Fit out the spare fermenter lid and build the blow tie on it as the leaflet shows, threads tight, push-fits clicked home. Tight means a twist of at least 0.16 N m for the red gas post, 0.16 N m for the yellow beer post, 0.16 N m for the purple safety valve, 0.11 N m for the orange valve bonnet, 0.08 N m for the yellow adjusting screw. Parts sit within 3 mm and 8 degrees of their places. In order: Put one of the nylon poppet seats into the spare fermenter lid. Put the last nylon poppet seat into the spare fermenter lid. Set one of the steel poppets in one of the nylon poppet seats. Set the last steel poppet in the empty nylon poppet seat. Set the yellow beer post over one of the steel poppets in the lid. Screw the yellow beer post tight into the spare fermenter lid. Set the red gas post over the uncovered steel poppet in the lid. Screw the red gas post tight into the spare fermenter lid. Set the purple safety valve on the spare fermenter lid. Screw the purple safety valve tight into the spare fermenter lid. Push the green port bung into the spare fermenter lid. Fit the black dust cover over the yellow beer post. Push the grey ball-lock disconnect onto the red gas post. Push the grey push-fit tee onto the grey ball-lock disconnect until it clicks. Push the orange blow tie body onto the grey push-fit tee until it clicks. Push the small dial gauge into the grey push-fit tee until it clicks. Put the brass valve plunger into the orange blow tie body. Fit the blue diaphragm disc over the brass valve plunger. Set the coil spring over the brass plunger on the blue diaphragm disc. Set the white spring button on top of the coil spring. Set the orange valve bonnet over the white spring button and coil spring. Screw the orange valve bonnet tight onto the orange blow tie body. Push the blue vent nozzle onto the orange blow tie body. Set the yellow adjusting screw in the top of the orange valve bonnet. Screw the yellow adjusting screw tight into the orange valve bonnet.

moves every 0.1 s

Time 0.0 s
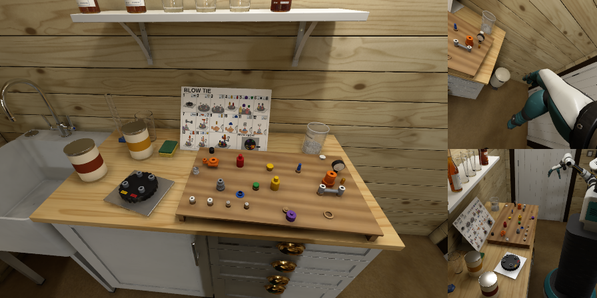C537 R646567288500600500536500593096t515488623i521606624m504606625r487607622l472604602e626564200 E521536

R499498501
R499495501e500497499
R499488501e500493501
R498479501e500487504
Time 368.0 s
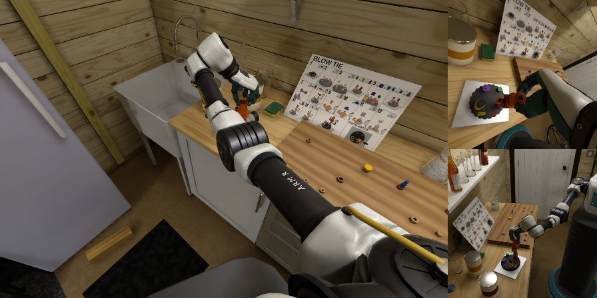C548 R521606403500600500599500513023t514526624i524564626m506564625r490543556l478541551e512579323 E479548

R499498498500503500500t500499500i500501500m500501500
R499498499500484500500t500497500i499503500m500503500
R499498498500470500500t501495500i499506500m500505500
R499498498500462500500t501492500i499510499m500509500r500499502l501498503
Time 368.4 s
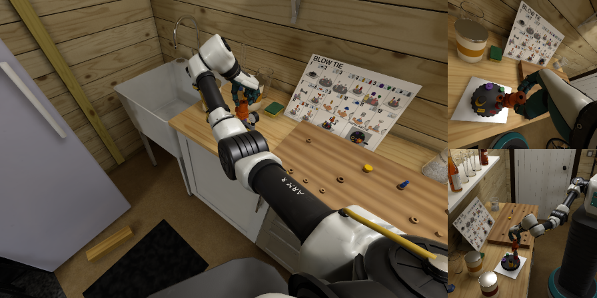C548 R521606403500600500592500538033t515521624i524570626m506569625r490543556l478541551e513584321 E479548

R499499498500455500500t501496500i500507499m500508500r500498506l501498505
R500499498500448500500t500499500i500503500m500504500r500498504l500499504
R500499498501443500500r500499506l500500502
R501497499501442500500t500501500i500499500m500499500r500499505l500500502
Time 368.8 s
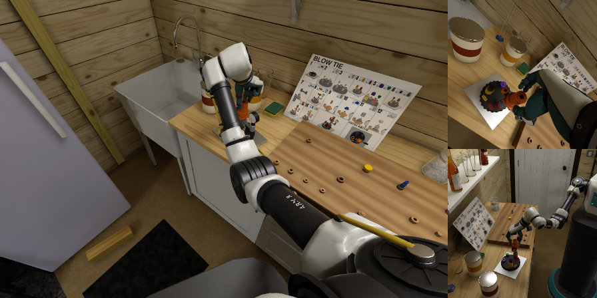C548 R521606403500600500542500591041t515519624i524575626m506575625r490541563l478540556e520599315 E479548

R500497499500441500500
R500498499500441500500r500500502l500500502
R499498498500442500500
R499498498500442500500r500500501l500500502
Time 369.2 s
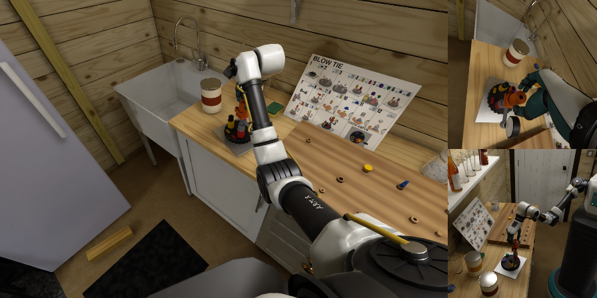C548 R521606403501600500462500592040t515519624i524574625m506574625r490540566l478540558e536603316 E479548

R499497498500442500500
R500498499500443501500t500505500i500495500m500495500l501500501
R500497499500447501500
R500497499499452501500t500505500i500495500m500495500
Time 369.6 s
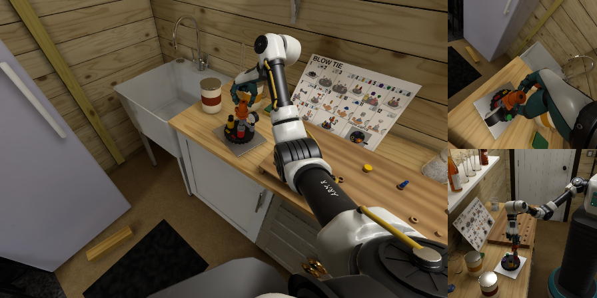C548 R521606403501600501408500539031t515523624i524570625m506570625r490540566l479539559e545592323 E479548

R499497498499463501500t500505500i500495500m500495500
R499497497500480501500t500504500i500495500m500495500
R499498497501502500500t500499500i500495500m500495500
R500498498500524499500t500506498i500498499m500499499r500500499
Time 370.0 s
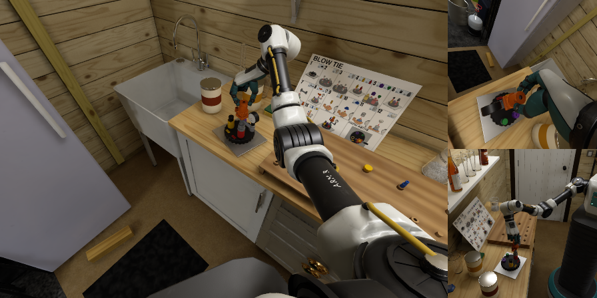C548 R521606403500600500402500522027t515523625i524565626m506565626r490540566l479540559e544583327 E479548

R500499498500539500500t501514496i499496498m500497498r500500497l500500498
R500499498500547500500t502520495i499494498m500494497
R499498499500549500500t502517496m500492497r500500497l501500497
R499498499500550500500i499492498r500500497
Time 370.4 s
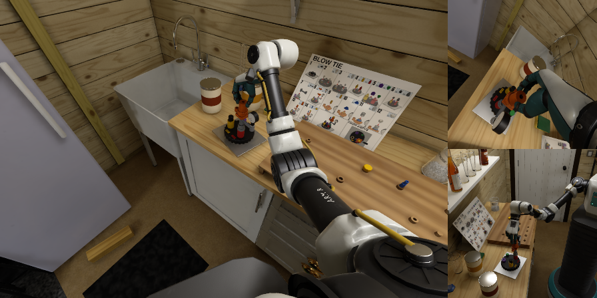C548 R521606403500600500437500577023t515528624i524566625m507567625r490540563l479540557e544598320 E479548

R498498499500551500500r500500497l501500498
R499498499500551500500r500500497l500500498
R499498499500551500500
R499499499500551499500r500500497l500500498
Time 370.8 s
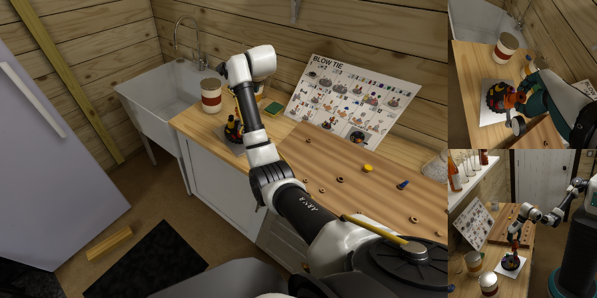C548 R521606403499600500504500600023t515527624i524565625m507566625r490540560l479540554e531603315 E479548

R499498498500551499500
R499498499499550499500r500501498l500501498
R499498499499551499500
R499498499500551499500
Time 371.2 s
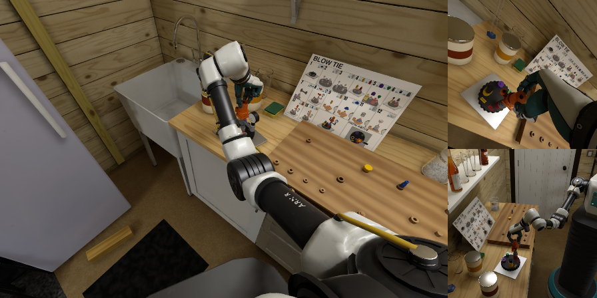C548 R521606403500600500569500572023t515527624i524565625m507566625r491541557l479541552e518597315 E479548

R499498498500550499500t503516496r499501499l500501499
R500498498500544500500
R500498498500538500500
R499498499500531500500t502510497i499495498m499494498
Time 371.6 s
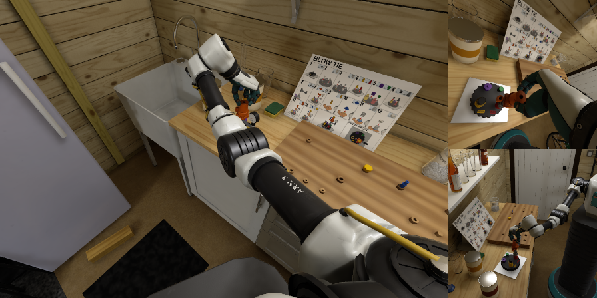C548 R521606403500600500598500520023t515528624i524565625m507566625r490541557l478542551e513582321 E479548

R499498498500517500500t500502500i500499500m500499500
R500498498500501500500t500499500i500502500m500502500
R500498498501483500500t500497500i500504500m501504500
R499498498501469500500t500494500i500507500m500507500r500500501l500499501
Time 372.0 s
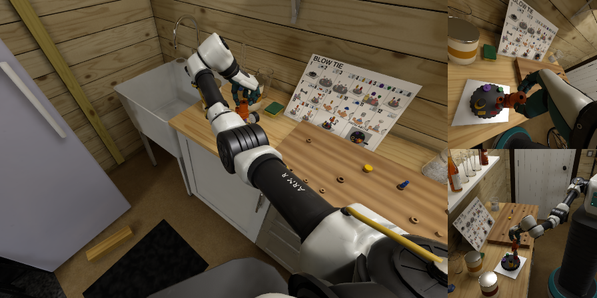C548 R521606403500600500596500526030t515524624i524569625m507570625r490541557l478541551e512580322 E479548

R499499498500461500500t500493500r500500504
R500498498500454500500t500496500m500503500r500499504l501498505
R500499498500446500500r500499507l501499504
R500498498500442499500r500499505
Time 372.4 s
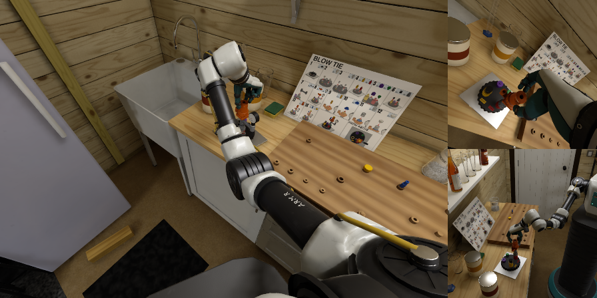C548 R521607403500600500558500582039t515519624i524573625m507574625r490540563l479539556e518597315 E479548

R500498499500442499500i499500500r500500504l500500502
R500498499500442500500
R499498499500442500500l500500502
R499497499500442500500
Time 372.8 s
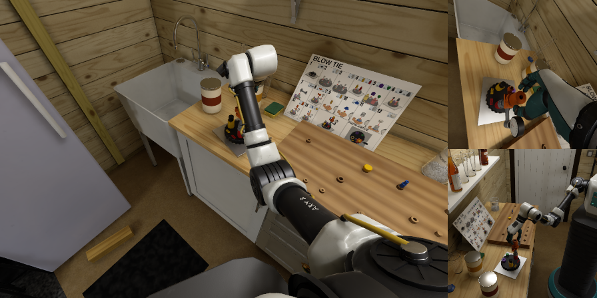C548 R521607403501600500480500598039t515519624i523573625m507574625r490540566l478539558e532603315 E479548

R499498498500443501500l500500502
R500498498500442501500
R500498498500443501500t500505500i500495500m500495500
R500497499500448501500l501500500
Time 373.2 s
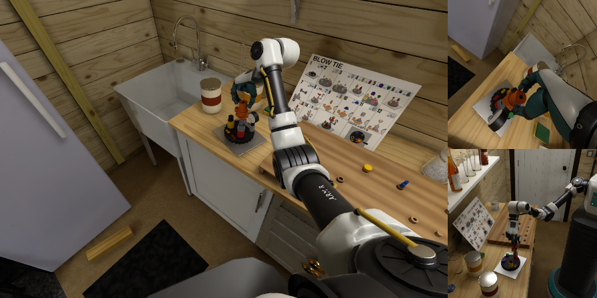C548 R521607403501600501415500553034t515522624i523571625m507571625r490540566l478539559e545595321 E479548

R499497499499453501500t500505500i500495500m500495500
R499497498499464500500t500504500i500495500m500495500
R499497497500482500500t500504500i500495500m500495500
Rt500499500i500498500m500495500
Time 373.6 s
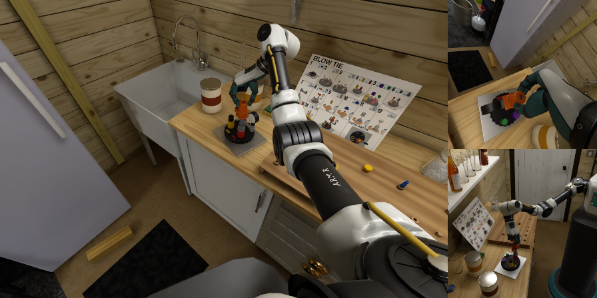C548 R521606403500600500401500514027t515524625i524566626m507566626r490540566l479539559e544582327 E479548

Rt500504499m500499499
R500498498500500500500t500512497i500496498m499497498r500500498l500500499
Rt501517496i499493498m499495498r500500497l500500497
Rt501512497i499494498r500500497
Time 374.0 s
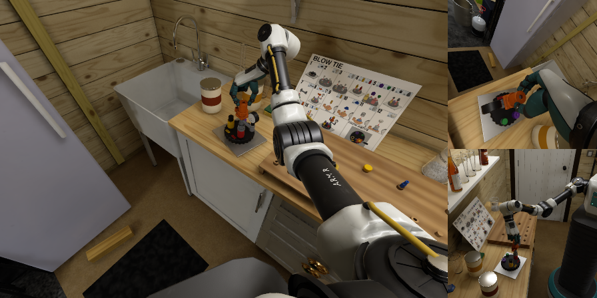C548 R521606403500600500401500514024t515527624i524566625m506566625r490540563l479540557e544582327 E479548

R499498498500503500500t501512497i499493498m500494498r500500497l501500498
R499498498500518500500r500500497l501501498
R500498499500534500500t501513497l501501498
R500499498500544500500r500500497l500500498
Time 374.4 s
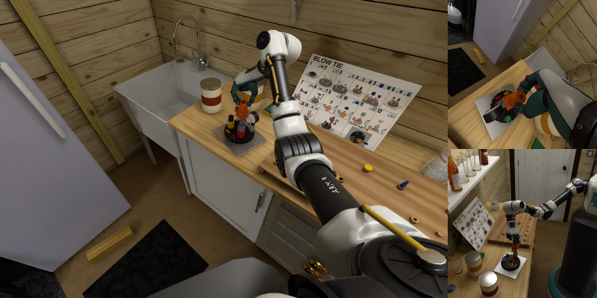C548 R521606403500600500411500545024t515527624i524566625m506566625r490540560l479540555e545589324 E479548

R499499498500548500500t502514497m500494498l500500498
R498498498500550500500t502515496i499492498m500493497r500501497l500500498
R498499499500551500500t502516496i499491498m500492497l500501498
R499499499501551500500
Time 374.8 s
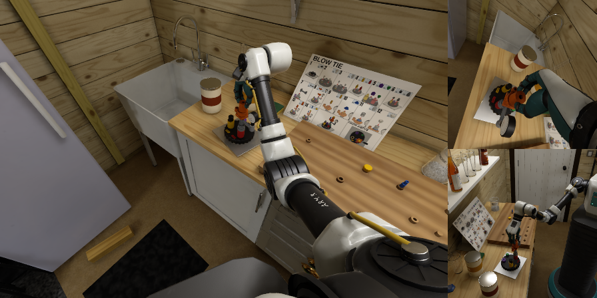C548 R521606403500600500462500592024t515527624i524565625m507565625r490541557l479541552e540601317 E479548

R499498498500551500500r500501499l500501499
R499499498500550500500l500501499
R498499499500550499500
R499499499499550499500t503516495r499501499
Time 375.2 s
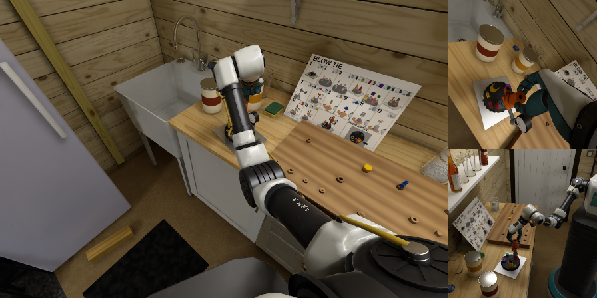C548 R521606403499600501532500595024t514527624i524565625m507565625r490542556l478542551e525603314 E479548

R498499499499551499500
R499499499499552499500
R498498499500551499500
R499498498500546500500
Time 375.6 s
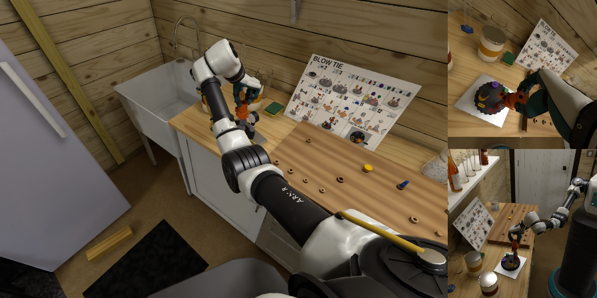C548 R521607403500600501586500550024t515527624i524565625m507565625r490542556l478542551e515592318 E479548

R499498498500541500500
R499498499499536500500t503514497i498493498m499493498r500501500
R499498498500523500500t501506499i499497499m500497499
R499498498500508500500t500499500i500501500m500501500r500499500
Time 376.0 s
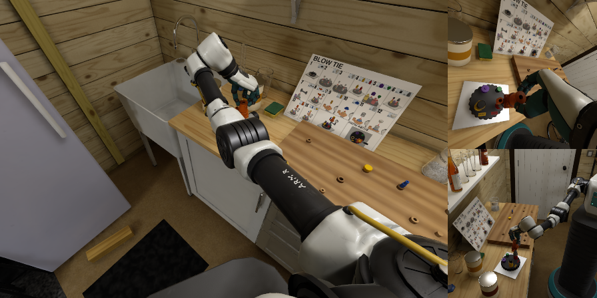C548 R521607403500600500599500511025t514526624i524566625m507566625r490543556l478542551e512577323 E479548

R499498498500489500500t500497500i501503500m500503500r500499500
R499498498500473500500t500496500i500505500m500505500
R500499498500465500500t500494500i500507500m500507500r500500503l500499503
R500498498500457500500t500496500i500505500m500506500r500499504
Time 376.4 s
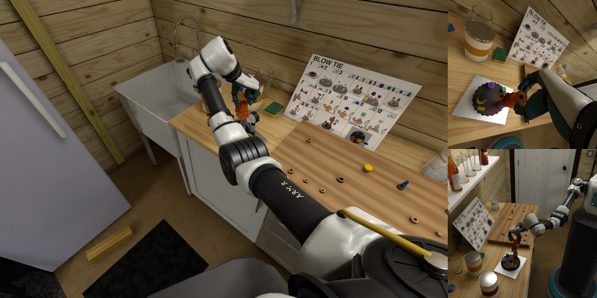C548 R521606403500600500588500547037t514521624i524573625m507573625r490542558l478541552e514587319 E479548

R500498499500449500500t501498500m500503500r500497504l501498506
R500498498500443500500r500499506l500499503
R500498498501442500500l500500503
R500498498501442500500l500500502
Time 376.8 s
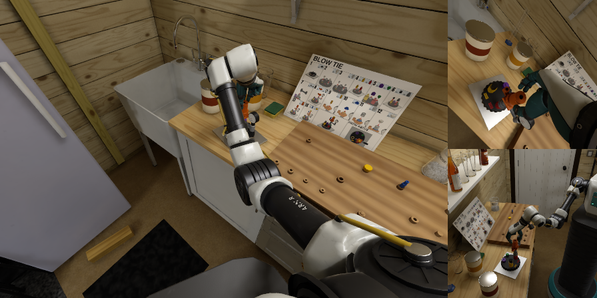C548 R521607403500600500528500596039t515520624i524574625m506574625r490540564l478540557e522601314 E479548

R500498499500443499500r500500502
R499498499500442500500
R499498499500442500500l501500501
R499498498500442500500
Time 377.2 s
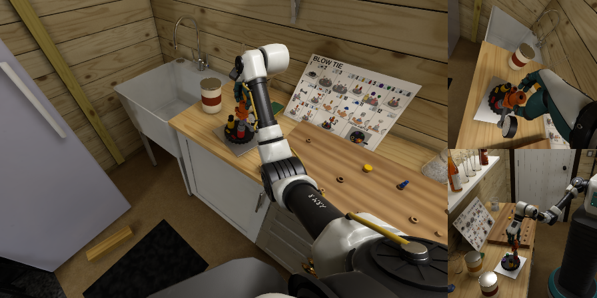C548 R521607403501600500449500586039t515520624i524574625m507574625r490540566l478540559e538602316 E479548

R500497498500442501500t500502500i500497500m500498500l501499501
R500497498499446501500t500504500i500495500m500495500
R500497499499451501500t500504500i500495500m500495500
R499497498500458501500t500504500i500495500m500495500
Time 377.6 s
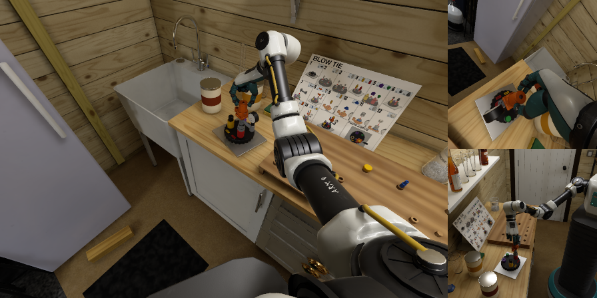C548 R521607403500600500404500529030t515524624i524569625m506569625r490540566l479539559e545589324 E479548

R499497498500474501500t500503500i500495500m500495500
R499498498500494500500t500504500i500495500m500495500
R500498498500518500500t499499500i500494500m500495500
R500499498500536500500t499502500i499498500m500499500
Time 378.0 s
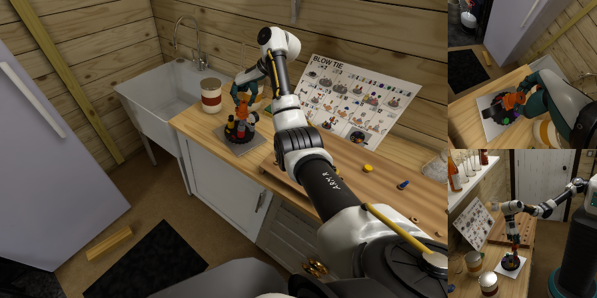C548 R521606403500600500405500531026t515523625i525564626m507565626r490540566l479539559e545585326 E479548

R500499498500546500500t501510498i499497499m500497498r500500499l500500499
R500499499500549500500t502517496i498494498m499494497r500500497l500500497
R500499499500550500500t503518495i499492497m499492496l501500497
R499499499500551499500t502517495i498490497m499490496r500500497
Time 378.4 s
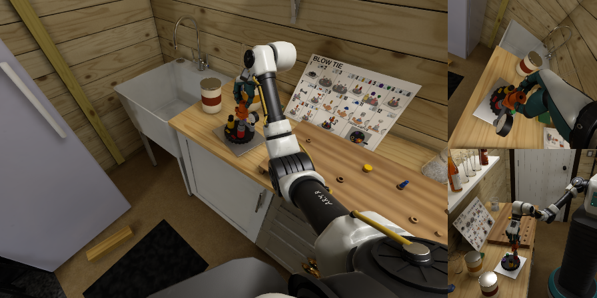C548 R521607403499600500447500585023t516527624i524564625m506565625r490540563l479539557e543600318 E479548

R499498499500551499500m500490497r500500497l501501498
R499498498500551500500l500500498
R500498498500551500500r500500497l500500498
R500499498500551499500l500500498
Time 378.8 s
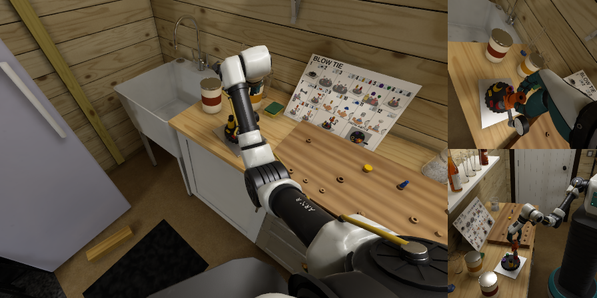C548 R521607403499600500517500599023t515527624i524564625m506565625r490540560l479539554e529603314 E479548

R499499498499551499500r500501497l500501498
R499498498499550499500
R500498498500551499500
R500498498500550499500r500501499l500501499
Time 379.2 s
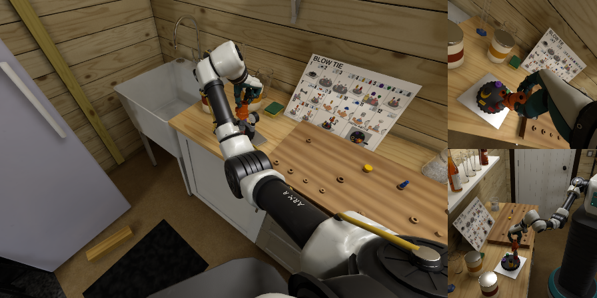C548 R521607403500600501578500563023t515527624i524564625m506565625r490541558l479540552e517596316 E479548

R499498498500546500500
R499498498500540500500
R499498498500535500500t501514497i499493498m500493497r500501499l500501499
R499498498500522500500t500505499i500497499m500497499l500500499
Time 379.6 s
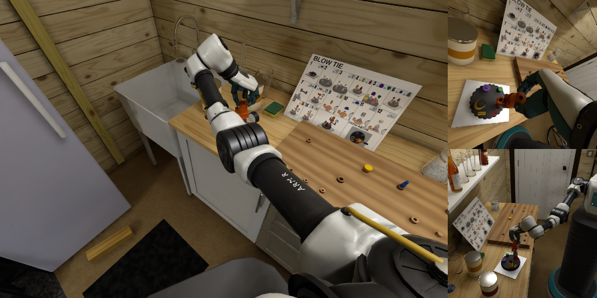C548 R521607403500600500599499514023t515526624i524564625m506565625r490542557l478542551e512580322 E479548

R500498498500506500500t500499500i500501500m500501500r500499500l500499500
R499498498500487501500t500497500i500503500m500503500r500499501l500499501
R499498498500472500500t500495500i499505500m500505500
R500499498500464500500t500493500i499509500m500508500r500500503l501499502
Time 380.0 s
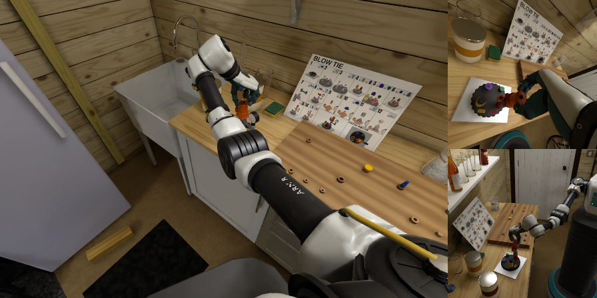C548 R521607403500600500594500535032t515522624i523569626m506570626r490541557l478541552e513584321 E479548

R500499498500456500500t500496500i500507500r500499504l501499505
R500498499500448500500t500499500m500503500
R500498498500444500500r499501504
R500498498501443500500r499501503l500500502
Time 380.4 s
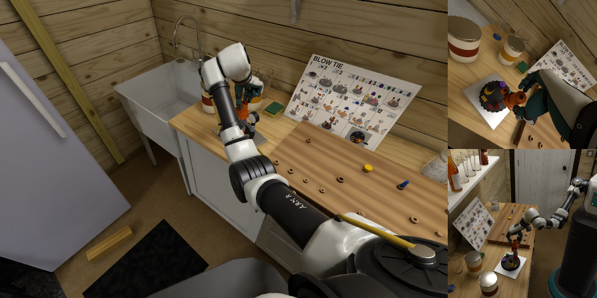C548 R521607403500600500546501589040t515520624i524574626m506574626r490541563l479540557e519599315 E479548

R500498499501442500500i500499500r500501503
R500498499500442499500r500500502l500500502
R500498499500442500500r500500502
R499498498500442500500
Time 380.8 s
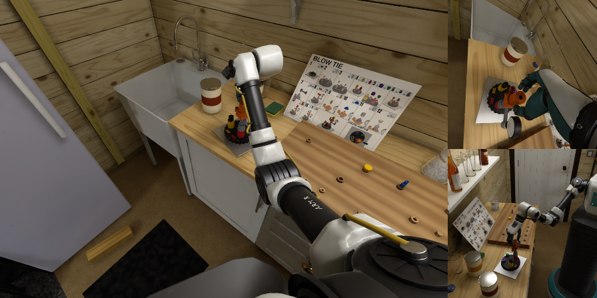C548 R521607403501600500466500594039t515520624i524574626m506574626r490541565l478540559e535603315 E479548

R499498498500442500500r500499501
R499497498499443500500t500503500i500496500m500496500
R500497499499446501500t500505500i500494500m500494500
R500497499499451501500i500494500m500494500
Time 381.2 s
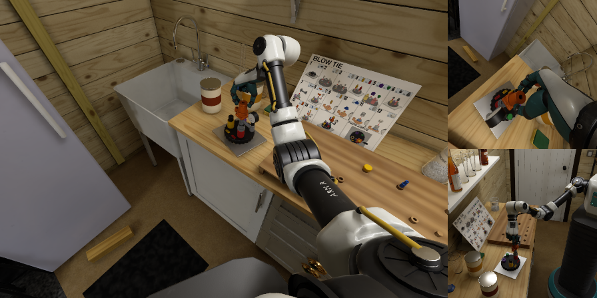C548 R521607403501600500409501542031t515523624i524569626m506570626r490540566l478540559e545593323 E479548

R499498498500460501500t500504500i500494500m500494500
R499497497500477501500t500504500i500494500m500494500
Rt500499500i500499500m500494500
R500498498500499500500t500502499i500498499m500498499
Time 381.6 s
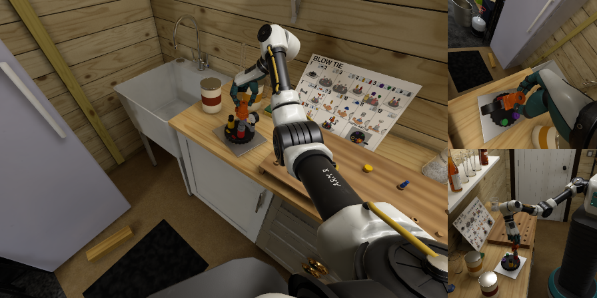C548 R521607403500600500401500514027t515523625i524566626m506565626r490540566l478540559e544582327 E479548

Rt500510498i499495498m500497498r500500498l501500499
Rt501514497i499493498m500495497r500500497l501500497
Rr500500497
Ri499493498m500494498r500500497l501500498
Rt501512497i499492498r500500497l500500498
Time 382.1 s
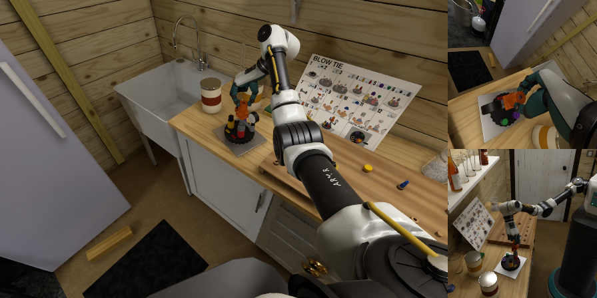C548 R521607403500600500401500515024t515526624i524565625m507565625r490540563l479540556e544582327 E479548

R500498498500505500500t501516496i499490498m499492497r500500497l500500498
R500498498500521500500t502521494i498488497m499490496r500500497l500500498
R500498498501536500500t502522493i498488496r500501497l500501498
R500498498501546500500t504524493i498486496m500489496l500501498
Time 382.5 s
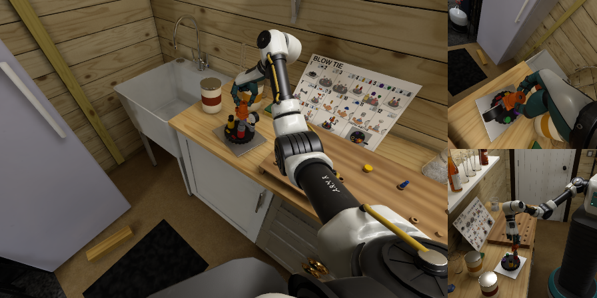C548 R521607403500600500408500540023t514527624i524565626m506564625r490540559l479540553e546590324 E479548

R499498498500551500500t504526491i498485495m500487495r500501498l500501498
R499499498500553500500t505528490i497484494m500486494r500501498
R498499498500552500500m499486494l500501499
R498499498500553500500r500501499
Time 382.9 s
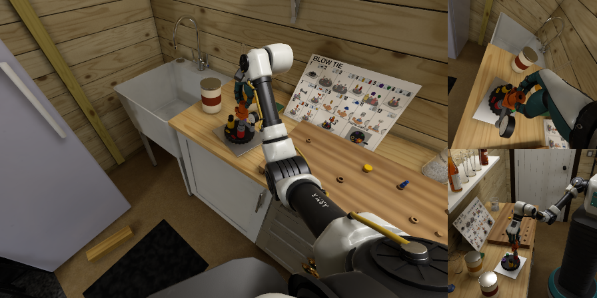C548 R521607403500600501459499591022t514527624i524564625m506564625r490541557l478541551e539602316 E479548

R499499498499553500500
R499499498499553499500
R499499499499553499500r499502499
R498499499499553499500
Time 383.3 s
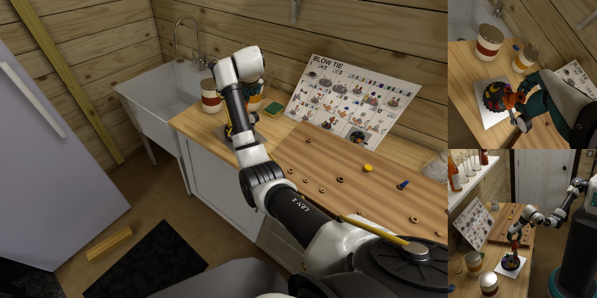C548 R521607403499600500532500595022t514527624i524565625m506564625r490542556l478542551e524602314 E479548

R498499498499553500500
R498499498499553500500
R499498498500551499500t509528490
R499498498500536499500
